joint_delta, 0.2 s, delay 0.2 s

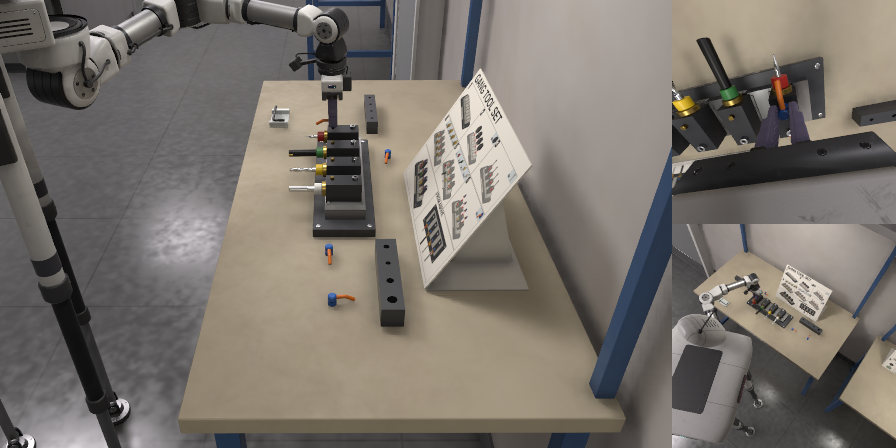R joints -40 99 94 90 81 86 156, 796 -50 974, 2 0 -100, 43 90 1, 15. Torso joints 676. Base. Camera 221 -1259 1610, 35 74 -57, 90 -44 0

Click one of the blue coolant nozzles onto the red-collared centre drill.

R503492509498507494500485 B500500500
